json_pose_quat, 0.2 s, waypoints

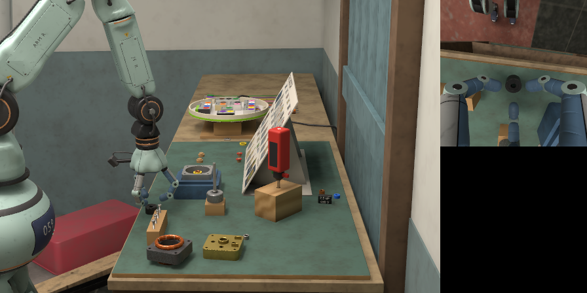R 319 140 43, 0 1 -100, 39 92 0, 43, tips 0 -30 132, 26 15 132, -25 15 132. Base. Camera 616 -1483 693, -7 95 -29, 100 6 -2
{"arm": {"position": [0.319, 0.140, 0.043], "rotation": [0.000, -0.197, -0.980, -0.003], "gripper": 0.043, "thumb": [0.000, -0.030, 0.132], "index": [0.026, 0.015, 0.132], "middle": [-0.025, 0.015, 0.132]}, "base": [0.000, 0.000, 0.000]}

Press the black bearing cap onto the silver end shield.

{"arm": {"position": [0.319, 0.140, 0.025], "rotation": [-0.001, -0.197, -0.980, 0.002]}}
